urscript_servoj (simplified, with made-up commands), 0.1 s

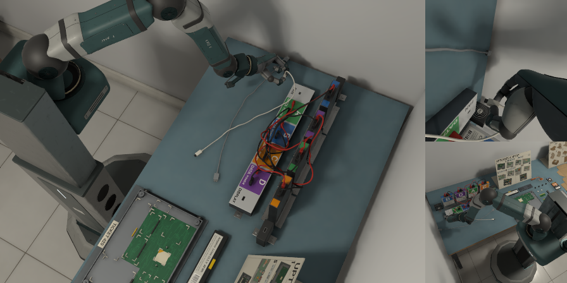R joints 47 69 95 -48 -74, 491 -504 85, 2 -87 -49, 100 6 -7, 2, tips 17 34 107, 19 56 108, 7 45 63. Torso joints 768. Base. Camera -371 -789 1431, 36 26 -89, 46 -88 -7
servoj([0.8202, 1.1990, 1.6642, -0.8412, -1.2984])
rq_move(251)
set_thumb([0.017, 0.034, 0.107])
set_index([0.019, 0.056, 0.108])
set_middle([0.007, 0.045, 0.063])
set_torso([0.768])
set_base([0.000, 0.000, 0.0000])

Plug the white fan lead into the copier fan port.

servoj([0.8294, 1.2107, 1.6367, -0.8347, -1.2968])
rq_move(255)
set_thumb([0.018, 0.038, 0.105])
set_index([0.019, 0.052, 0.106])
set_base([0.000, 0.000, -0.0003])
